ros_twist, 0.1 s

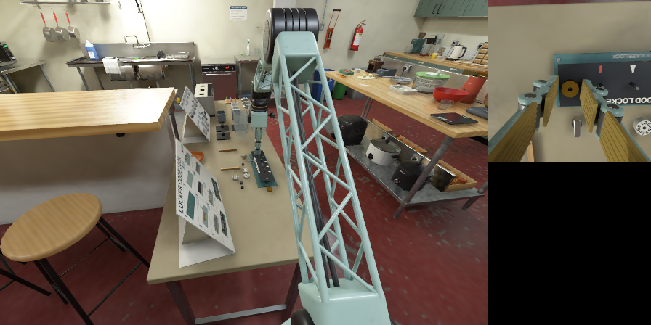R 871 -414 59, 0 0 -100, -84 54 0, 37. Base. Head -31 36. Camera 55 165 680, 69 -41 -59, -51 -86 0

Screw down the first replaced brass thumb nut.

twist: {linear: {x: 0.000, y: 0.000, z: 0.000}, angular: {x: 0.00, y: 0.00, z: 1.52}}
gripper: {position: 0.037}
cmd_vel: {linear: {x: 0.000, y: 0.000}, angular: {z: 0.00}}
head: {pan: 0.00, tilt: 0.00}
